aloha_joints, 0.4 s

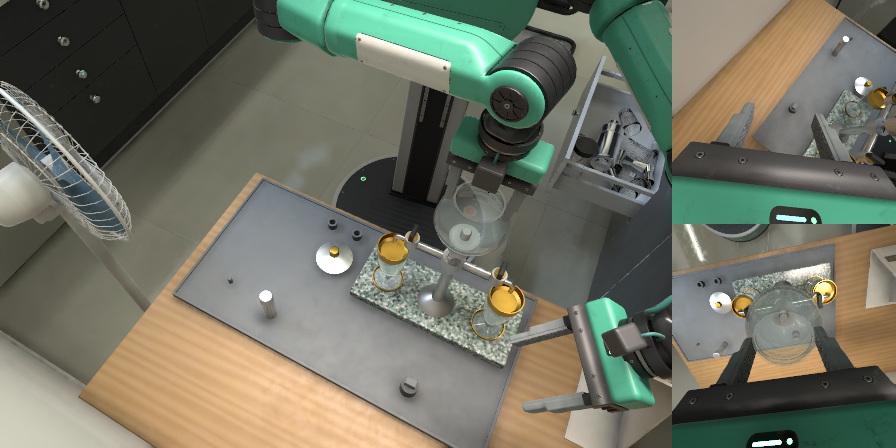R joints 101 -7 -82 62 -82 100 -102, 600 161 376, -1 1 -100, 12 99 1, 71. L joints 73 36 -46 61 -87 85 -50, 791 277 323, 24 -63 -74, -93 -36 1, 70. Torso joints 719. Base. Camera 1035 119 925, -50 -20 -84, -36 93 0
[1.279, 0.624, -0.800, 1.064, -1.517, 1.484, -0.871, 0.64, 1.767, -0.127, -1.440, 1.085, -1.439, 1.747, -1.787, 0.65, 0.719, 0.000, 0.000, 0.000]

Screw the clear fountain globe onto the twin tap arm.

[1.279, 0.624, -0.800, 1.065, -1.517, 1.483, -0.870, 0.64, 1.765, -0.125, -1.441, 1.086, -1.440, 1.746, -1.788, 0.56, 0.719, 0.000, 0.000, 0.000]
